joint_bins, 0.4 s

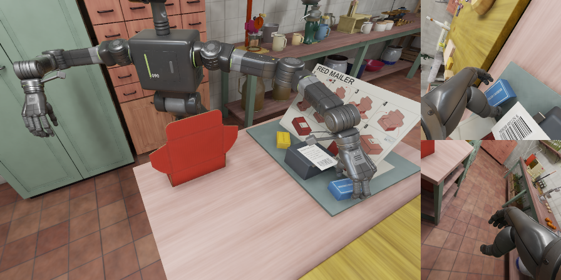R joints 71 79 -58 114 86 -63 5, 451 -323 972, 0 0 -100, 87 49 0, 57, tips 15 10 125, 21 83 126, 4 83 125, -12 84 121, -27 85 109. L joints 61 80 -59 58 71 -54 3, 432 749 878, -18 18 -97, -89 -44 9, 67, tips 15 -6 125, 24 -89 126, 7 -88 126, -10 -40 66, -22 -39 59. Torso joints 258. Base. Camera 959 451 1430, -75 -21 -62, -24 97 -4

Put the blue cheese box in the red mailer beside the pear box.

128 128 128 128 128 128 128 152 128 128 128 128 128 128 128 128 128 128 128 128 128 128 128 120 125 126 124 129 138 130 180 128 128 128 128 128 128 128 128 128 128 128 128 128 128 128 128 128 128 128
